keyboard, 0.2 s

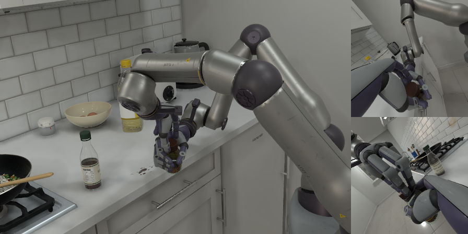R -36 512 1008, 19 31 -93, -98 0 -19, 7, tips 16 41 133, 24 67 137, 5 62 135, -13 67 131. L -46 456 1025, 8 98 19, -24 20 -95, 47, tips 16 -19 137, 25 -84 138, 5 -82 137, -11 -31 88. Camera 1505, -2 35 94, 100 7 0

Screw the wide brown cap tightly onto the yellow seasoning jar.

R> x7 L> f1
